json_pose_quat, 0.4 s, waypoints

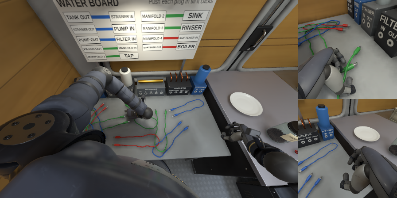R 420 -241 204, 18 47 -86, 93 -36 0, 14, tips 17 26 107, 17 67 107, 6 44 74, -10 40 66, -22 39 60. L 412 300 6, 44 23 -87, 46 -89 0, 26, tips 16 -19 107, 16 -75 108, 6 -43 74, -10 -40 66, -21 -39 60. Base. Head 25 54. Camera 116 30 701, 53 25 -81, 42 -91 0
{"right": {"position": [0.420, -0.241, 0.204], "rotation": [0.146, -0.796, -0.546, -0.215], "gripper": 0.014, "thumb": [0.017, 0.026, 0.107], "index": [0.017, 0.067, 0.107], "middle": [0.006, 0.044, 0.074], "ring": [-0.010, 0.040, 0.066], "little": [-0.022, 0.039, 0.060]}, "left": {"position": [0.412, 0.300, 0.006], "rotation": [0.059, -0.939, -0.230, -0.249], "gripper": 0.026, "thumb": [0.016, -0.019, 0.107], "index": [0.016, -0.075, 0.108], "middle": [0.006, -0.043, 0.074], "ring": [-0.010, -0.040, 0.066], "little": [-0.021, -0.039, 0.060]}, "base": [0.000, 0.000, 0.000], "head": [0.434, 0.948]}

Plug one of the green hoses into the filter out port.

{"right": {"position": [0.419, -0.241, 0.204], "thumb": [0.017, 0.026, 0.106], "index": [0.017, 0.067, 0.108], "middle": [0.006, 0.044, 0.075], "little": [-0.021, 0.039, 0.060]}, "left": {"position": [0.411, 0.299, 0.019], "rotation": [0.058, -0.939, -0.231, -0.248], "gripper": 0.025, "thumb": [0.016, -0.019, 0.106], "index": [0.016, -0.074, 0.108], "ring": [-0.010, -0.041, 0.065], "little": [-0.021, -0.039, 0.059]}, "head": [0.431, 0.947]}
